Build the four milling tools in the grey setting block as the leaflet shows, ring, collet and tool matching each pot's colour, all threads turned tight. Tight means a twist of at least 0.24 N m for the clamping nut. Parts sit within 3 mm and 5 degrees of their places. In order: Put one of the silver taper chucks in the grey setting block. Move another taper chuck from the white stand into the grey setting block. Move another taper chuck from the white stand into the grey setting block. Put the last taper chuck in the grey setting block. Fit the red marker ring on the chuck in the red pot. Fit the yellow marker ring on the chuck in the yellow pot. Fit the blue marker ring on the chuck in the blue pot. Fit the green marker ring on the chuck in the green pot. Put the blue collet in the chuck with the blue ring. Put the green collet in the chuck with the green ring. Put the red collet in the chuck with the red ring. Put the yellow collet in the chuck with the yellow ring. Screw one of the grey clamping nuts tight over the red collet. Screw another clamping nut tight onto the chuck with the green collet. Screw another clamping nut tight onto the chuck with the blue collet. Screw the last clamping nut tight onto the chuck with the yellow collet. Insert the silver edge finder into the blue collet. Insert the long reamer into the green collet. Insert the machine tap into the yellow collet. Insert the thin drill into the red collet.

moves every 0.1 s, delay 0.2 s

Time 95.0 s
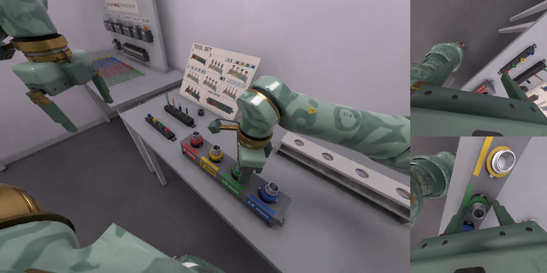C546 R525588301501600501511499599062e591544274 L428554320499600500521500598108e374535287 E523546

R530471492499501500500 L501523540500505499466
R543481487499502500500 L501524542501505499500
R550487483500503500500 L502525544501505500500
R551490481500503500500e541498464 L502525544501506500500
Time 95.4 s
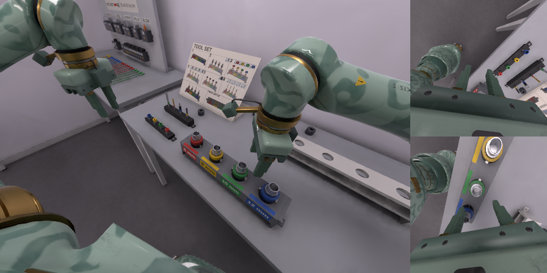C546 R534575299501600500513499599062e596535271 L428563336500600499527501596034e377533291 E523546

R549493479499502500500e536500463 L501525543502506500500
R548495477499502500500 L500526543502505500500
R547495475500502500500 L500527544501505500500
R546496473500502500500 L501526543501505499500
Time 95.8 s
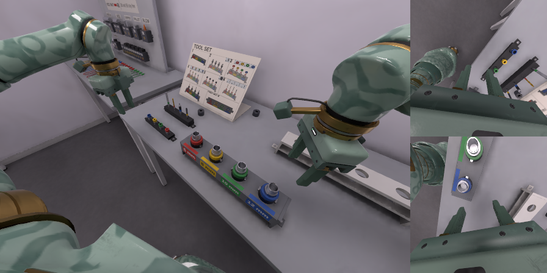C546 R556571291500600501516499599062e613534256 L429575355499600499535501594034e382530299 E523546

R546496471499503499500 L501527542501506499500
R545497469499503499500 L500527541502506500500
R544498467499502500500 L500527538502505500500
R543498466499502500500 L501526533501504500500
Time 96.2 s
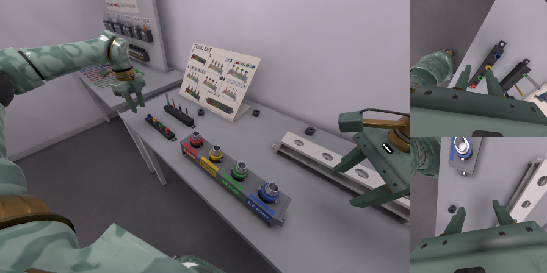C546 R573569281500600501520499598062e626533236 L429585371500600498541501591034e392530309 E523546

R541497465499503499500 L500521523501503500500
R540498463 L500516514502503500500
R538498460499502500500 L500508506
R536499460499503500500
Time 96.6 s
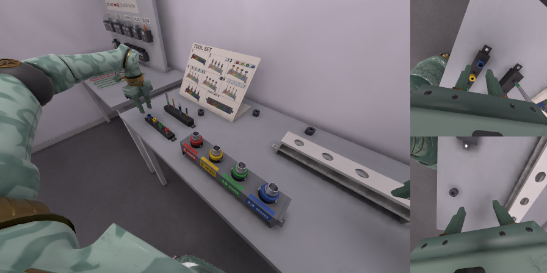C546 R593568265500600501523499597062e632533211 L429597385500600499547501588034e403534318 E523546

R533499461 L499500500500500500500
R528500464500502499500
R521500472
R514500479499501499500 L500499499
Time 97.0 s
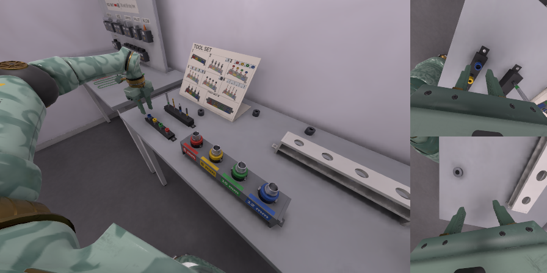C546 R608568250500600501526499596062e631536187 L429598387500600500548500588034e404535319 E523546

R507500489
hold
hold
hold
